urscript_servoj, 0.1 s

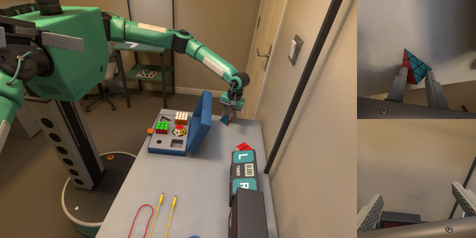R joints 31 60 33 142 -124 90 10, 438 -441 582, 100 -6 -7, -3 -93 36, 110. L joints 78 20 -97 53 -89 82 -70, 724 191 37, -14 2 -99, -96 23 14, 29. Torso joints 649. Base. Camera 680 -664 660, -19 77 -61, 97 23 -1
servoj([0.5471, 1.0479, 0.5689, 2.4770, -2.1566, 1.5722, 0.1792]) # right
rq_move(0) # right
servoj([1.3592, 0.3521, -1.6939, 0.9259, -1.5556, 1.4228, -1.2280]) # left
rq_move(188) # left
set_torso([0.649])
set_base([0.000, 0.000, 0.0000])

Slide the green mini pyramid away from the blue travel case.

servoj([0.5481, 1.0493, 0.5664, 2.4762, -2.1572, 1.5715, 0.1804]) # right
servoj([1.3586, 0.3643, -1.7009, 0.9000, -1.5651, 1.4255, -1.3612]) # left
rq_move(192) # left
set_base([0.000, 0.000, -0.0003])
